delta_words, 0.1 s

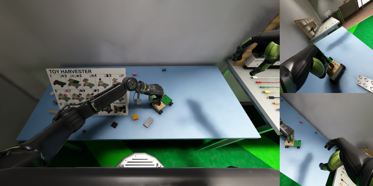R 357 249 300, 0 100 0, -17 0 99, 60, tips 15 9 124, 24 84 125, 6 84 125, -10 40 66, -21 39 60. L 115 561 349, 34 94 -4, -93 33 -16, 0, tips 21 -44 80, 17 -48 125, 6 -43 74, -10 -40 66, -22 -38 60. Base. Head 0 54. Camera 1416, 0 81 59, 100 0 0

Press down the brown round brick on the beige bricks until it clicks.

R right 0 tipaway 0t500500500i500500500m500501500r500500500l500500500 L right 0 tipaway 0t500500500i500500500m500500500r500500500l500500500 B500500500
